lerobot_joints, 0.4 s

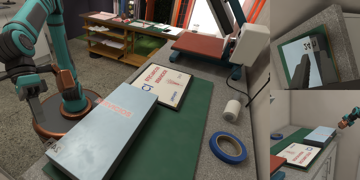R joints 68 -11 109 22 41 -139, 349 -562 126, 47 -51 -72, -68 30 -67, 19. Camera 651 -794 474, -9 77 -63, 99 16 5
{"j1.pos": 67.8, "j2.pos": -10.8, "j3.pos": 109.2, "j4.pos": 22.0, "j5.pos": 41.2, "j6.pos": -139.1, "grip.pos": 17}

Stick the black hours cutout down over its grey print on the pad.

{"j1.pos": 70.8, "j2.pos": -9.7, "j3.pos": 111.4, "j4.pos": 32.9, "j5.pos": 37.5, "j6.pos": -152.1, "grip.pos": 17}
